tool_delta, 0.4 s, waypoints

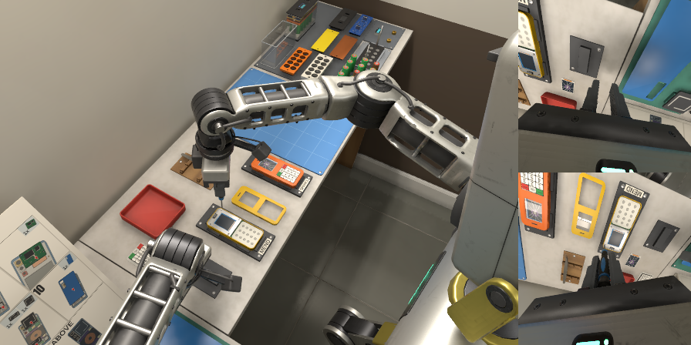R -60 648 462, 1 100 0, 2 0 -100, 16. L -118 698 274, -10 98 18, -47 11 -88, 20. Base. Camera 759, 2 79 61, 100 -3 0

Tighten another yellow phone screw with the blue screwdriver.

R499499507499499503484 L500500500 B500500500
